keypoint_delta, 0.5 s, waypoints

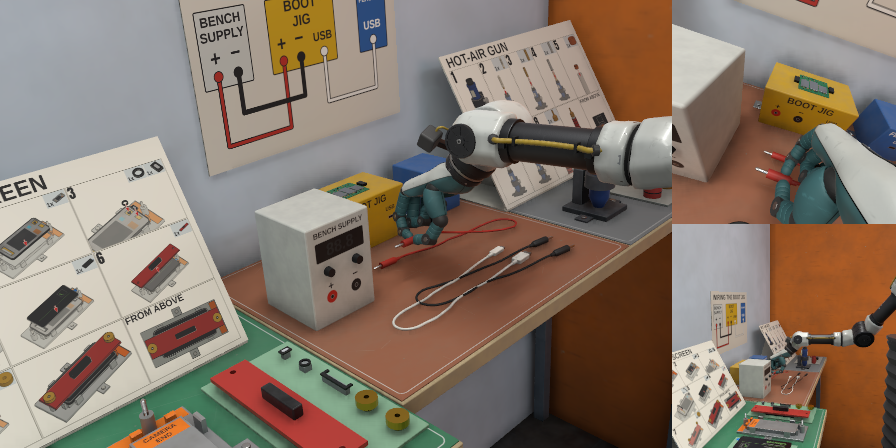R 73 461 964, -27 94 -19, -53 2 85, 0, tips 17 35 106, 19 55 108, 7 45 63, -10 42 56, -22 42 51. Base. Camera 514, -4 40 92, 100 9 0

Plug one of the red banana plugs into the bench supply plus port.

R525480444483499509497501515t502513492i503487492m500500500r500500500l500500500 B500500500
